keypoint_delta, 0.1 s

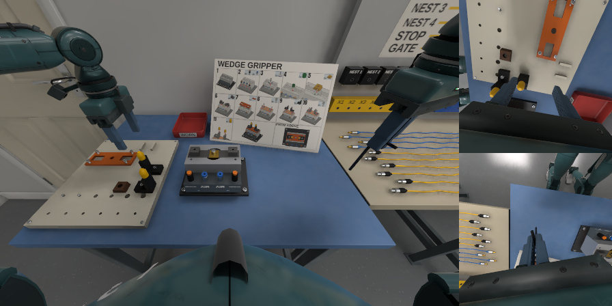R 275 176 219, -1 100 3, -93 0 -36, 4. L -285 260 349, 1 100 0, 0 0 100, 72. Base. Head 0 43. Camera 1245, 0 68 73, 100 0 0

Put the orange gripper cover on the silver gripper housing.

R500500500496500498504500502 L443518511498500500498500500 B500500500
